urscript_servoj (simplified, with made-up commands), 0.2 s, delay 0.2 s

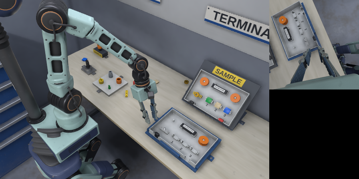R joints -11 2 -46 134 -22 37 81, 290 -256 94, 0 -30 -95, -99 14 -4, 30. Torso joints 253. Base. Camera -221 -679 905, 50 52 -69, 71 -71 -1
servoj([-0.1994, 0.0324, -0.7951, 2.3422, -0.3855, 0.6407, 1.4152])
rq_move(200)
set_torso([0.253])
set_base([0.000, 0.000, 0.0000])

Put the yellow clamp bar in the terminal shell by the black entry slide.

servoj([-0.3166, 0.0072, -0.6644, 2.3335, -0.2596, 0.7584, 1.7841])
rq_move(199)
